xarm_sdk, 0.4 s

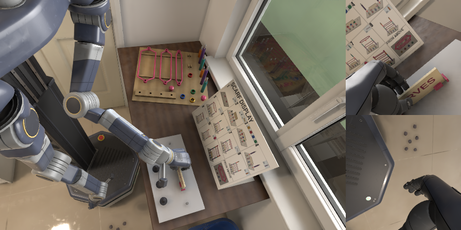R 66 -225 464, -81 12 -58, 50 -38 -78, 96, tips 15 -12 123, 21 106 124, 4 106 125, -13 107 122, -28 104 102. L 498 -69 816, 6 1 -100, -93 -37 -6, 13, tips 15 -33 124, 21 -61 125, 4 -61 125, -12 -62 122, -28 -63 109. Base. Camera 425 -333 1656, -1 53 -85, 97 22 12
right.set_servo_cartesian([66.2, -224.9, 463.7, -126.7, 14.4, 71.3])
right.set_gripper_position(850)
right.move_thumb(15.0, -12.1, 123.1)
right.move_index(21.1, 105.7, 124.2)
right.move_middle(4.0, 106.3, 125.3)
right.move_ring(-12.5, 106.7, 121.6)
right.move_little(-28.2, 104.4, 102.2)
left.set_servo_cartesian([498.2, -69.3, 816.2, -176.5, -0.6, -68.3])
left.set_gripper_position(119)
left.move_thumb(15.3, -32.8, 124.3)
left.move_index(20.6, -61.3, 125.4)
left.move_middle(3.9, -61.1, 125.1)
left.move_ring(-12.3, -61.6, 121.7)
left.move_little(-27.7, -63.3, 109.2)
base.move(0.0, 0.0, 0.0)

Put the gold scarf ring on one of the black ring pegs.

right.set_servo_cartesian([66.1, -225.0, 463.8, -126.7, 14.5, 71.2])
right.move_thumb(14.9, -12.0, 123.1)
left.set_servo_cartesian([468.2, -23.6, 858.8, -177.0, -0.3, -78.2])
left.set_gripper_position(333)
left.move_thumb(15.2, -20.6, 124.3)
left.move_index(20.6, -73.3, 125.4)
left.move_middle(3.9, -73.1, 125.1)
left.move_ring(-12.3, -73.3, 121.7)
left.move_little(-27.8, -75.2, 109.3)
base.move(-0.1, 0.0, 0.0)
